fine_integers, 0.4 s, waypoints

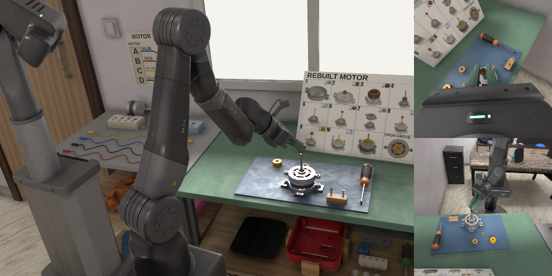R 554 -213 165, 49 -55 -67, -75 -66 -1, 15. Base. Camera -550 -576 813, 75 48 -45, 48 -87 -13
55425,-21291,16530,23758,-10716,10567,1455,0,0,0

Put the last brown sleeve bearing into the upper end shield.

55444,-21306,15568,23763,-10708,10568,8,-3,22,0
